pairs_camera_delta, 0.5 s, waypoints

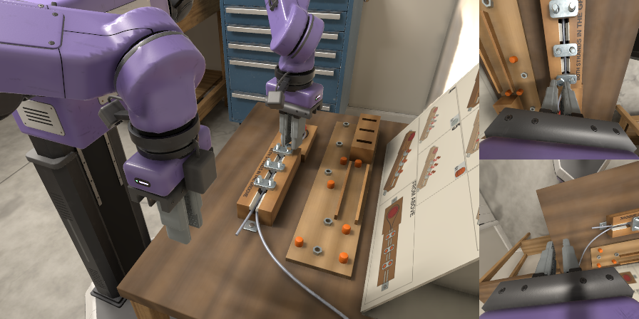R -68 81 445, 5 80 60, 43 -56 71, 18. L 105 -40 719, 5 80 60, -79 -33 51, 12. Base. Camera 472, -5 -80 -60

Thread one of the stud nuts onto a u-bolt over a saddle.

R: position x=+0 y=+0 z=+0 | L: position x=+2 y=+4 z=-1 rotation rx=+1.2 ry=+17.5 rz=+13.3 grip=-12 | base forward=+0 left=+0 turn_left=+0.0
